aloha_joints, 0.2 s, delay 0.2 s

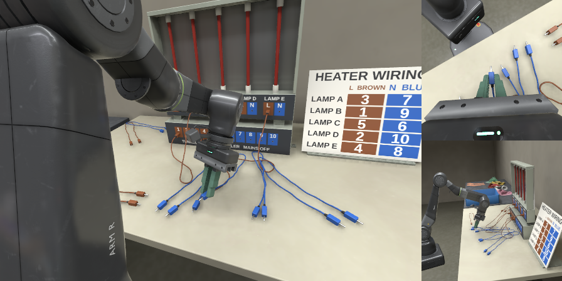R joints 14 32 80 12 90 -153, 458 -116 73, -31 29 -91, 68 73 0, 12. Torso joints 322. Base. Camera 45 -176 430, 89 8 -45, 5 -99 -9
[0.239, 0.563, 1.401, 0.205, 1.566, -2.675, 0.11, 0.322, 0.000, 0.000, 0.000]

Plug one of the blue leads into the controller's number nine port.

[0.365, 0.533, 1.306, 0.356, 1.569, -2.239, 0.00, 0.322, 0.000, 0.000, 0.000]
